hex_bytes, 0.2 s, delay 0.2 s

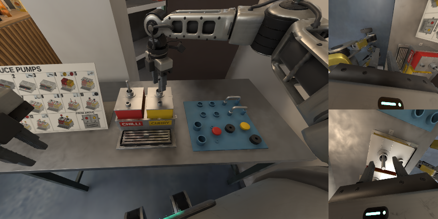R -20 305 407, 0 100 0, 54 0 -84, 51. L -261 235 93, 0 100 0, 10 0 100, 22. Base. Head -17 49. Camera 1267, 0 75 66, 100 0 0

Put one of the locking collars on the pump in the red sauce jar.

8008037C9800800800785800800800800800800CC8800800800800800
